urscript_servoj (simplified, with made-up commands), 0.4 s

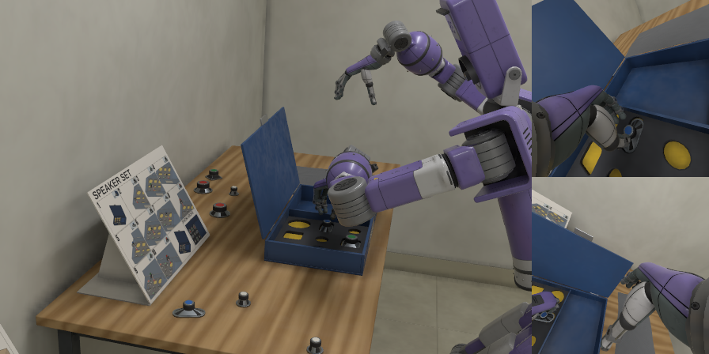R joints 128 48 -66 104 -106 97 -129, 538 -188 396, 0 0 -100, 100 0 0, 96, tips 15 -12 123, 21 106 124, 4 106 125, -13 107 122. L joints 90 24 -78 101 36 -71 53, 531 -33 75, 0 0 -100, -91 41 0, 28, tips 15 -25 124, 24 -69 125, 6 -69 125, -10 -40 66. Torso joints 411. Base. Camera -154 1577 771, 46 -83 -32, -86 -50 4
right: servoj([2.2406, 0.8463, -1.1525, 1.8213, -1.8484, 1.7016, -2.2485])
right: rq_move(0)
right: set_thumb([0.015, -0.012, 0.123])
right: set_index([0.021, 0.106, 0.124])
right: set_middle([0.004, 0.106, 0.125])
right: set_ring([-0.013, 0.107, 0.122])
left: servoj([1.5634, 0.4177, -1.3562, 1.7660, 0.6290, -1.2346, 0.9219])
left: rq_move(180)
left: set_thumb([0.015, -0.025, 0.124])
left: set_index([0.024, -0.069, 0.125])
left: set_middle([0.006, -0.069, 0.125])
left: set_ring([-0.010, -0.040, 0.066])
set_torso([0.411])
set_base([0.000, 0.000, 0.0000])

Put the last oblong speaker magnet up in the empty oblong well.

right: servoj([2.2441, 0.8450, -1.1512, 1.8199, -1.8474, 1.7042, -2.2490])
left: servoj([1.6469, 0.5568, -1.2843, 1.9213, 0.7421, -1.3455, 0.9435])
left: rq_move(154)
left: set_thumb([0.015, -0.020, 0.125])
left: set_index([0.024, -0.074, 0.126])
left: set_middle([0.006, -0.074, 0.125])
set_torso([0.410])
